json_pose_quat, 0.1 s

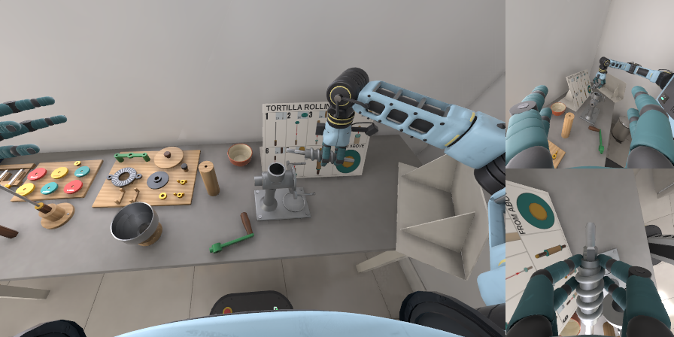R 490 -267 1002, -5 -14 -99, -95 31 0, 15, tips 19 -15 130, 19 17 130, -19 23 131, -19 -23 131. L 412 347 1231, 34 -94 -7, -90 -34 26, 112, tips 19 66 131, 19 -66 131, -19 -66 131, -19 66 131. Base. Camera 129 -5 1442, 61 -4 -80, -7 -100 0
{"right": {"position": [0.490, -0.267, 1.002], "rotation": [0.062, 0.585, -0.808, 0.044], "gripper": 0.015, "thumb": [0.019, -0.015, 0.130], "index": [0.019, 0.017, 0.130], "middle": [-0.019, 0.023, 0.131], "ring": [-0.019, -0.023, 0.131]}, "left": {"position": [0.412, 0.347, 1.231], "rotation": [0.462, 0.648, -0.339, 0.502], "gripper": 0.112, "thumb": [0.019, 0.066, 0.131], "index": [0.019, -0.066, 0.131], "middle": [-0.019, -0.066, 0.131], "ring": [-0.019, 0.066, 0.131]}, "base": [0.000, 0.000, 0.000]}

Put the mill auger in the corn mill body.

{"right": {"position": [0.460, -0.305, 0.965], "rotation": [0.059, 0.682, -0.727, 0.055], "gripper": 0.000, "thumb": [0.018, 0.006, 0.121], "index": [0.019, -0.017, 0.110], "middle": [-0.019, -0.014, 0.111], "ring": [-0.019, 0.011, 0.113]}, "left": {"rotation": [0.462, 0.648, -0.338, 0.502]}}
